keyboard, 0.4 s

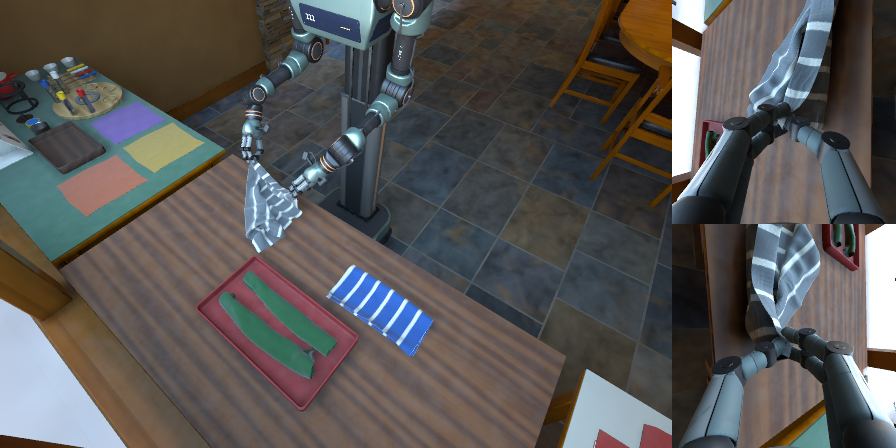R -315 834 963, -6 71 -71, -48 -64 -60, 0, tips 0 -5 142, 12 5 144, -12 7 144. L -143 835 794, -70 70 -13, 49 61 62, 0, tips 0 4 145, 12 -1 146, -12 -1 146. Base. Camera 1724, 0 78 62, 100 0 0

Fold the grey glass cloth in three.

R> a1 r48 s15 i1 q1 l2 L> d8 r49 s6 i1 l1
